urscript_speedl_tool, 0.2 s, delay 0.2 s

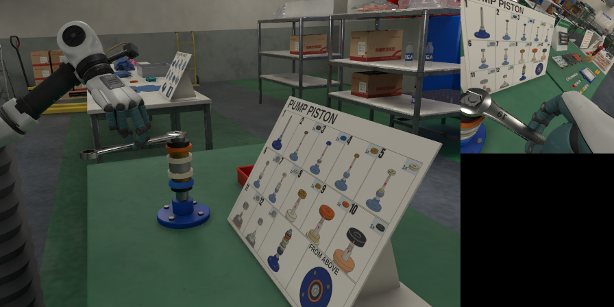R -195 209 802, 9 100 1, 71 -6 -71, 14, tips 16 32 124, 24 61 125, 9 61 125, -10 43 56, -22 41 51. Base. Camera 1209, -1 29 96, 100 4 0

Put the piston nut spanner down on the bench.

speedl(in_tool([0.002, -0.036, 0.001, -0.03, -0.01, 0.32]), a=5)
rq_move(255)
set_thumb([0.000, 0.000, 0.000])
set_index([0.000, 0.000, 0.000])
set_middle([0.000, 0.000, 0.000])
set_ring([0.000, 0.000, 0.000])
set_little([0.000, 0.000, 0.000])
set_base([0.000, 0.000, 0.00])
